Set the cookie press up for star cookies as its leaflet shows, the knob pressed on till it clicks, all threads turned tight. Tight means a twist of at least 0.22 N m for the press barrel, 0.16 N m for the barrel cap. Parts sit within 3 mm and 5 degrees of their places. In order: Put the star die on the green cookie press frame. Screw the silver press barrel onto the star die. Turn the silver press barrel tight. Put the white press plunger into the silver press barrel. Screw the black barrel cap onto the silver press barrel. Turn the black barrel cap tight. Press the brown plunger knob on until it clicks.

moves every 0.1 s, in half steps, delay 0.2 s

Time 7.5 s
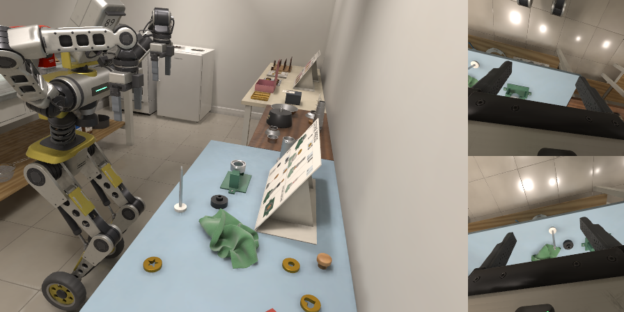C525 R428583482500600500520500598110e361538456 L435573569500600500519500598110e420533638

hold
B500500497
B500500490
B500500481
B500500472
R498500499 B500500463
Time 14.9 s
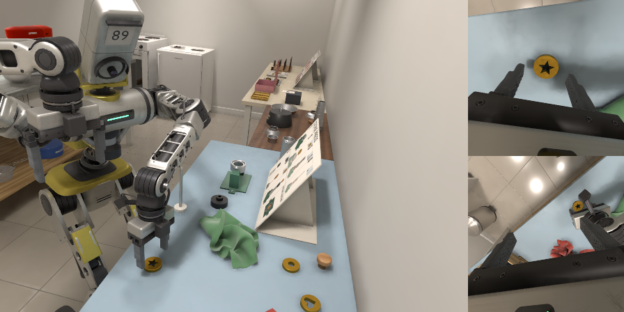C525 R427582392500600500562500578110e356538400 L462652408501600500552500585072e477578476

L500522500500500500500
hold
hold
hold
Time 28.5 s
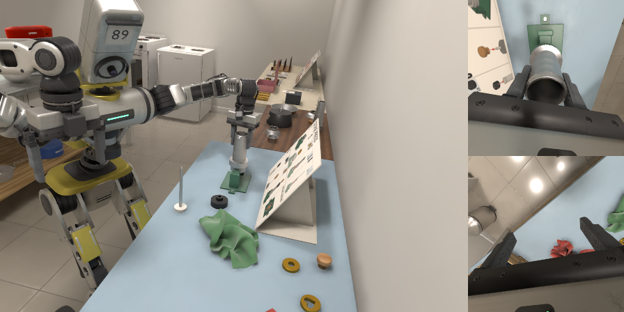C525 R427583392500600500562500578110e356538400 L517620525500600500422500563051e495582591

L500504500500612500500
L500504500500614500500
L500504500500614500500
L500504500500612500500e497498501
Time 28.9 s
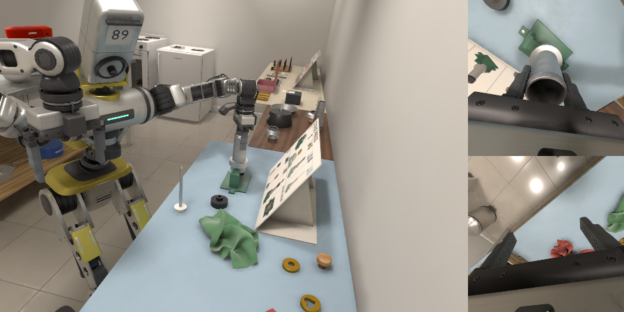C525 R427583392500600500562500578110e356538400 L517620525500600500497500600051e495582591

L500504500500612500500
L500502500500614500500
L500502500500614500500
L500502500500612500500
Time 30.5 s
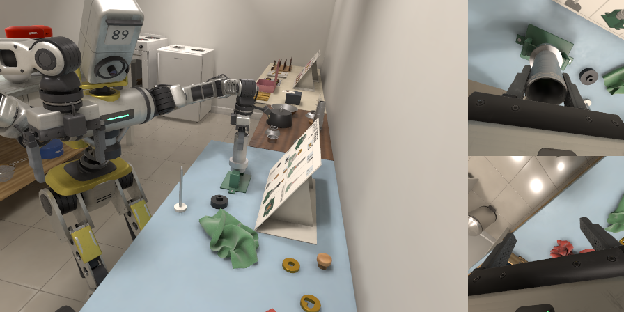C525 R427583392500600500562500578110e356538400 L517620525500600500474500404051e495582591

L500500500500598500500
L500500500500580500500
L500500500500546500500
hold
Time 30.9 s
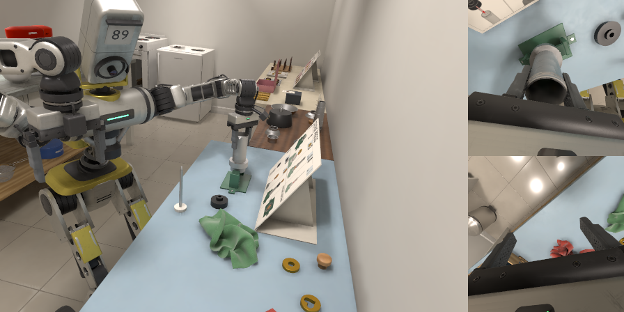C525 R427583392500600500562500578110e356538400 L517620525500600500415500447051e495583591

hold
L500500500500500500511
hold
hold
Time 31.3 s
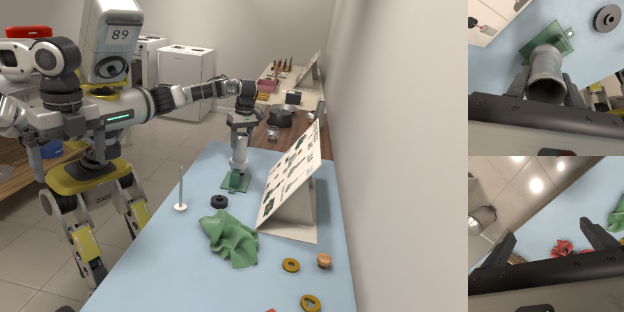C525 R427583392500600500562500578110e356538400 L517620525500600500412500452051e495583591

hold
L500500500500494500500
L500500500500466500500
L500500500500432500500
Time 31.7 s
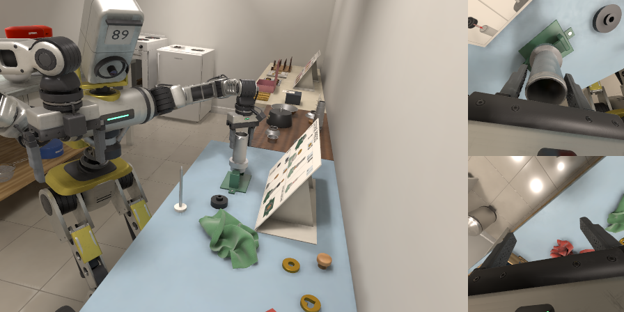C525 R427583392500600500562500578110e356538400 L517620525500600500413500451062e495583591

L500500500500406500500
L500500500500392500500
L500500500500386500500
L500500500500384500500
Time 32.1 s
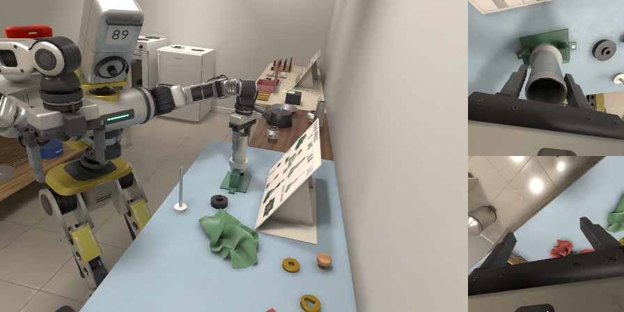C525 R427583392500600500562500578110e356538400 L517620525500600500462500408062e495583591

L500500500500384500500
L500500500500384500500
L500500500500384500500
L500500500500384500500
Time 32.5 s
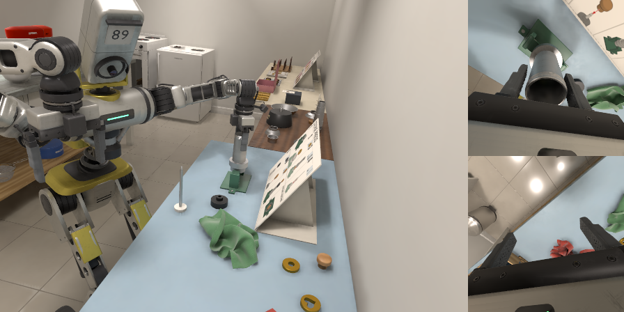C525 R427583392500600500562500578110e356538400 L517620525500600500548500412062e495583591

L500500500500384500500e498496499
L500500500499384502500
L500500500499384502500
L500500500500384500500
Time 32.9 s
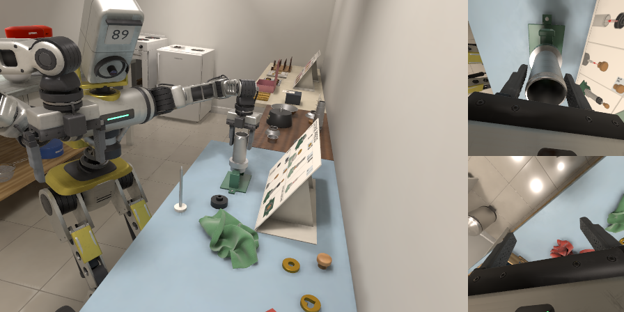C525 R427582392500600500562500578110e356537400 L517620525500600500598500482062e495583591

L500500500500384500500
L500500500500384500500
L500500500500384500500
Re500502500 L500500500500386500500e500494500
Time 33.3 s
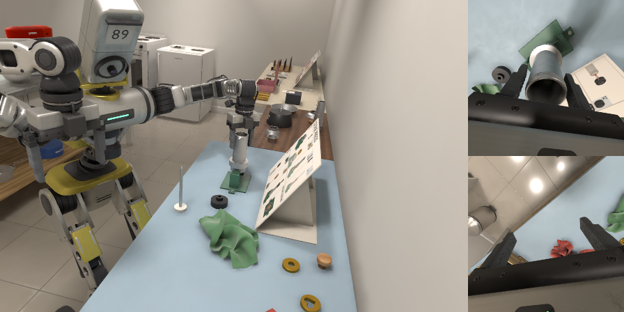C525 R427583392500600500562500578110e356537400 L517620525500600500576500565062e495583591

L500500500500386500500
L500498500500384500500
L500500500499384502500
L500500500500384500500
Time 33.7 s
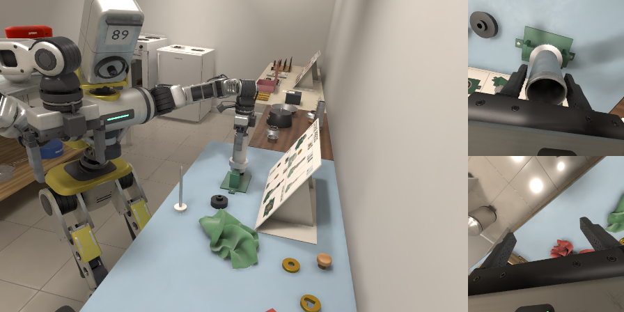C525 R427583392500600500562500578110e356538400 L517620525500600500498500600062e495583591

L500500500500384500500
L500500500500386500500
L500500500500398500500
L500500500500418500460
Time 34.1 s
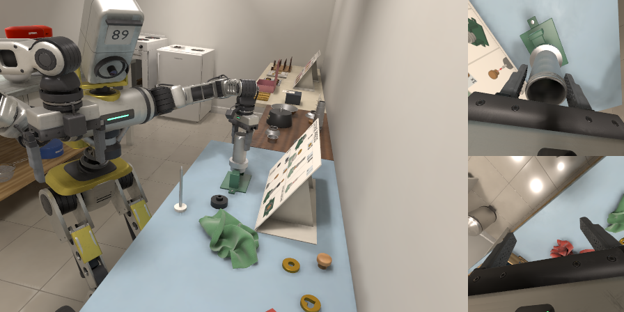C525 R427583392500600500562500578110e356538400 L517620525500600500421500562062e495583591

L500500500500454500460
L500500500500484500460
L500500500500498500490
L500500500500506500490
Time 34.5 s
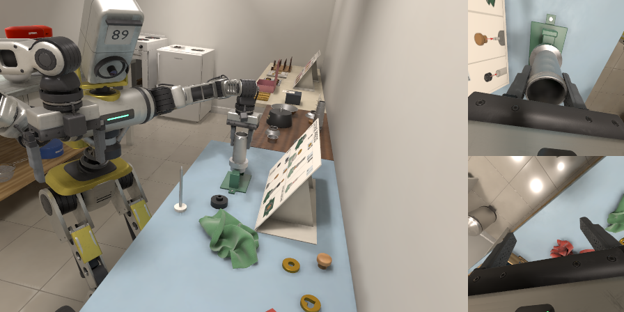C525 R427583392500600500562500578110e356538400 L517620525500600500404500527050e495583591

L500502500500534500490
L500502500500568500500e497494498
L500502500500594500500
L500502500500610500500
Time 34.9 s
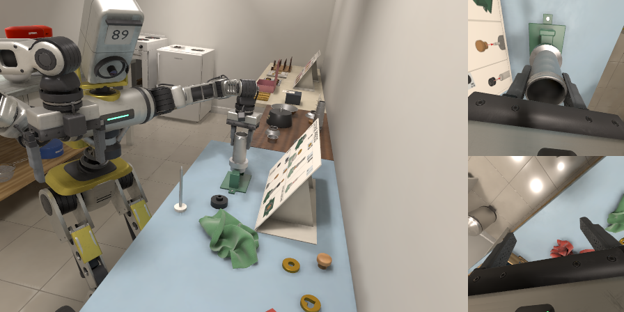C525 R427583392500600500562500578110e356538400 L517620525500600500414500551050e495583591

L500502500500614500500
L500502500500616500500
L500502500500616500500
L500502500500616500500
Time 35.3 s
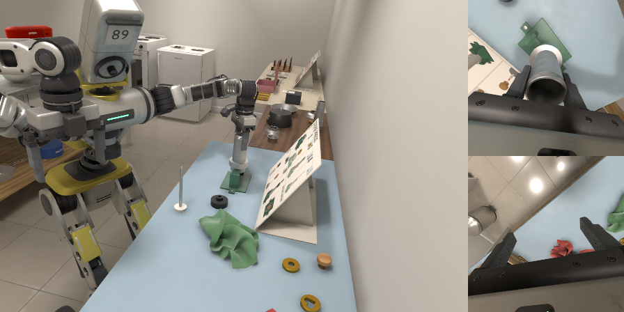C525 R427583392500600500562500578110e356538400 L517620525500600500483500598050e495583591

L500502500500616500500
L500502500500616500500
L500502500500616500500
L500502500500616500500e498496499
